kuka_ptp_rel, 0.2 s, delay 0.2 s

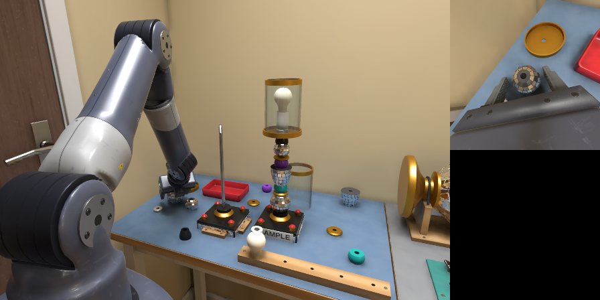R joints -15 57 93 110 25 41, 580 235 34, 46 54 -71, 77 -64 0, 75. Torso joints 461. Base. Camera -122 -348 458, 84 45 -29, 46 -89 -4

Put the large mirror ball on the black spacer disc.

PTP_REL {A1 -0.02, A2 0.01, A3 -0.03, A4 -0.08, A5 -0.02, A6 0.10}
